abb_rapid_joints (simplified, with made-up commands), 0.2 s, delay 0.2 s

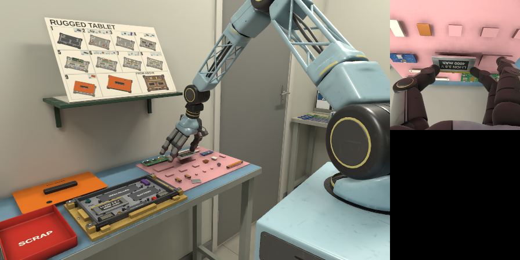R joints 34 45 21 97 -24 24 -85, 807 -237 66, 30 -3 -95, 9 100 0, 71, tips 0 -48 176, 30 101 174, 0 46 178, -30 101 174. Torso joints 479. Base. Camera -9 570 461, 66 -71 -25, -73 -68 0
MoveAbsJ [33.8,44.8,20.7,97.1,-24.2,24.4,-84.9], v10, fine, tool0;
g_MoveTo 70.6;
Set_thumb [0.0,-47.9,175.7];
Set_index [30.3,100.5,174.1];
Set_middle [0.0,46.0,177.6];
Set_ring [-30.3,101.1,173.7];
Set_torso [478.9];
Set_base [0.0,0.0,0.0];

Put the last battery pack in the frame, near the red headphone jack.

MoveAbsJ [28.2,39.2,19.3,104.0,-23.8,23.6,-78.7], v300, fine, tool0;
g_MoveTo 55.8;
Set_thumb [0.0,-40.5,174.7];
Set_index [30.3,98.2,175.3];
Set_middle [0.0,33.7,176.0];
Set_ring [-30.3,96.1,176.1];
